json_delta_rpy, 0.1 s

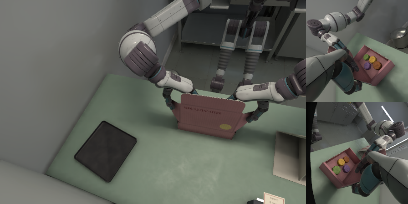R 738 -237 1058, 23 6 -97, -27 96 0, 44, tips 20 29 152, 30 88 153, 7 98 154. L 723 -15 1057, 24 -3 -97, 12 99 0, 40, tips 20 -31 152, 30 -86 153, 6 -96 154. Base. Camera 1103 -133 1654, -49 -30 -82, -33 93 -14

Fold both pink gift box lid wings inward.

{"right": {"position": {"x": -2.5, "y": 0.4, "z": 0.1}, "rotation": {"roll": -0.2, "pitch": -0.1, "yaw": -2.8}, "grip": 0.19, "thumb": {"thumb_x": -0.2, "thumb_y": -1.5, "thumb_z": 0.6}, "index": {"index_x": 0.0, "index_y": -1.0, "index_z": 0.2}, "middle": {"middle_x": 0.1, "middle_y": -2.1, "middle_z": 0.2}}, "left": {"position": {"x": -2.0, "y": -1.1, "z": -0.1}, "rotation": {"roll": 0.0, "pitch": -0.2, "yaw": 3.1}, "grip": 0.35, "thumb": {"thumb_x": -0.3, "thumb_y": 3.5, "thumb_z": 0.6}, "index": {"index_x": 0.1, "index_y": -2.5, "index_z": 0.5}}}
